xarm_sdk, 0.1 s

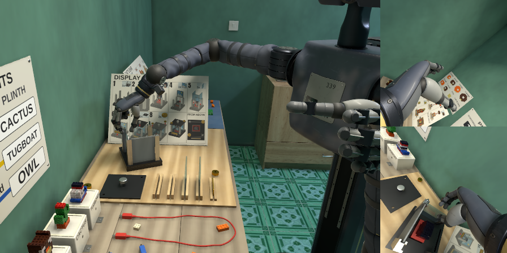R 586 -411 148, 8 -1 -100, 100 0 8, 20, tips 15 29 125, 24 65 126, 6 64 125, -10 40 66, -22 40 59. L 517 363 481, 95 -28 14, -25 -95 -22, 96, tips 15 12 123, 21 -106 124, 4 -106 125, -13 -107 122, -28 -104 102. Base. Camera 792 610 608, -37 -84 -40, -92 40 3
right.set_servo_cartesian([586.2, -411.2, 148.2, 175.4, 0.3, 89.9])
right.set_gripper_position(175)
right.move_thumb(14.8, 29.5, 124.7)
right.move_index(24.1, 64.5, 125.7)
right.move_middle(6.4, 64.1, 125.5)
right.move_ring(-9.8, 40.3, 65.9)
right.move_little(-21.8, 39.7, 59.1)
left.set_servo_cartesian([516.7, 363.3, 481.1, -56.3, -75.0, -139.2])
left.set_gripper_position(850)
left.move_thumb(15.0, 12.0, 123.1)
left.move_index(21.1, -105.6, 124.2)
left.move_middle(4.0, -106.2, 125.3)
left.move_ring(-12.6, -106.9, 121.5)
left.move_little(-28.2, -104.4, 102.2)
base.move(0.0, 0.0, 0.0)

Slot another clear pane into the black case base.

right.set_servo_cartesian([574.0, -388.8, 173.9, 175.7, 2.6, 87.4])
right.set_gripper_position(180)
right.move_thumb(15.0, 29.3, 124.7)
right.move_index(24.1, 64.7, 125.7)
right.move_middle(6.3, 64.1, 126.0)
right.move_ring(-9.8, 40.7, 65.7)
right.move_little(-20.9, 38.8, 59.9)
left.set_servo_cartesian([516.3, 363.7, 481.1, -56.2, -75.0, -139.3])
